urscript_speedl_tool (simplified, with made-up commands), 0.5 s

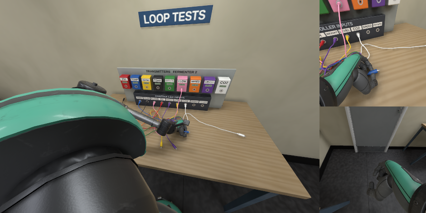R 563 380 -172, 13 89 44, 80 17 -58, 10, tips 18 29 106, 18 65 108, 7 43 74, -10 40 66, -22 39 59. L 130 551 399, 51 85 -11, -22 0 -98, 0, tips 18 -35 105, 19 -56 107, 6 -43 65, -10 -41 58, -21 -40 52. Base. Head 51 37. Camera 557, -4 64 77, 100 6 0

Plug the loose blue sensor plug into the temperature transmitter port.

right: speedl(in_tool([0.000, 0.000, 0.000, 0.00, 0.00, 0.00]), a=5)
right: rq_move(229)
right: set_thumb([0.000, 0.000, 0.000])
right: set_index([0.000, 0.000, 0.000])
right: set_middle([0.000, 0.000, 0.000])
right: set_ring([0.000, 0.000, 0.000])
right: set_little([0.000, 0.000, 0.000])
left: speedl(in_tool([0.005, -0.068, -0.179, 0.12, -0.03, -0.39]), a=5)
left: rq_move(255)
left: set_thumb([-0.003, 0.014, 0.010])
left: set_index([-0.003, -0.012, 0.008])
left: set_middle([0.000, -0.003, -0.004])
left: set_ring([0.000, -0.002, -0.002])
left: set_little([-0.001, -0.002, -0.002])
set_base([0.000, 0.000, 0.000])
set_head([0.00, 0.00])
